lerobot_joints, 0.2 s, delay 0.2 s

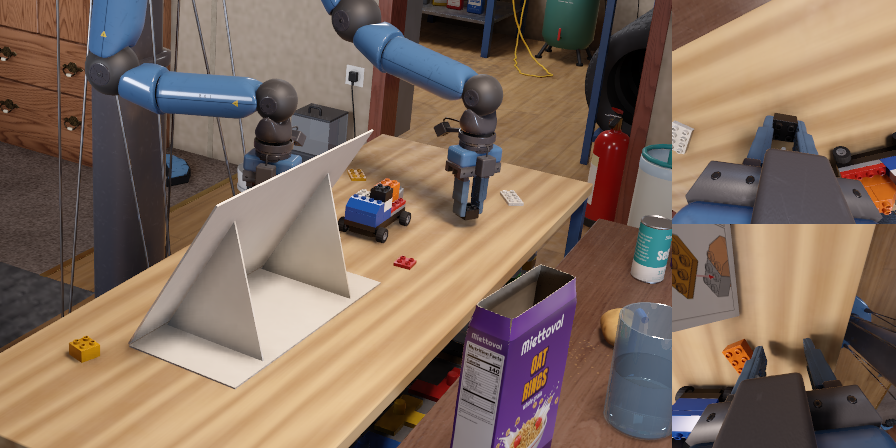R joints -9 -16 111 0 -96 87, 333 -176 894, 0 0 -100, -98 -21 0, 54. L joints -13 34 49 0 -82 -18, 609 98 899, 0 0 -100, -51 -86 0, 31. Torso joints 819. Base. Camera 1268 -1771 1687, -41 82 -39, 88 47 7
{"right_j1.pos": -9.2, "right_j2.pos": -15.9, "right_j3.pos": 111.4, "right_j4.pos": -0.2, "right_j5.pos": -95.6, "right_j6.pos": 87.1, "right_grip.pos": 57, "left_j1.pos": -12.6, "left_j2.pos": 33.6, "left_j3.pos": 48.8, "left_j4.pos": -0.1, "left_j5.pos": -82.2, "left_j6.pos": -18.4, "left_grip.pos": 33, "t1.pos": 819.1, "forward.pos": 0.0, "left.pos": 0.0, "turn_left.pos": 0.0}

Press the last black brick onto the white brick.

{"right_j1.pos": -9.2, "right_j2.pos": -15.8, "right_j3.pos": 111.3, "right_j4.pos": -0.2, "right_j5.pos": -95.6, "right_j6.pos": 87.1, "right_grip.pos": 57, "left_j1.pos": -19.5, "left_j2.pos": 24.5, "left_j3.pos": 72.8, "left_j4.pos": 0.0, "left_j5.pos": -97.4, "left_j6.pos": -0.6, "left_grip.pos": 0, "t1.pos": 819.1, "forward.pos": 0.0, "left.pos": -0.1, "turn_left.pos": 0.0}
